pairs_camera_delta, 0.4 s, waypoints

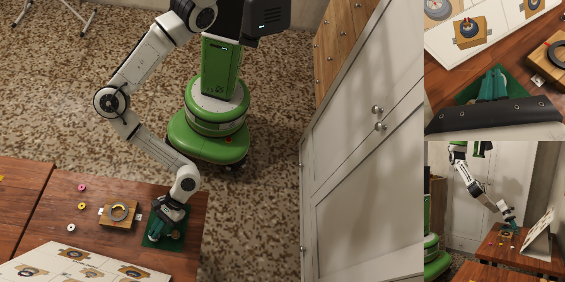R -191 307 999, -52 82 22, -77 -57 30, 4. Base. Camera 1062, 5 -52 -85

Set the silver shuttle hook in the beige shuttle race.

position x=-23 y=-26 z=-19 rotation rx=+0.6 ry=-5.9 rz=-9.6 grip=-4
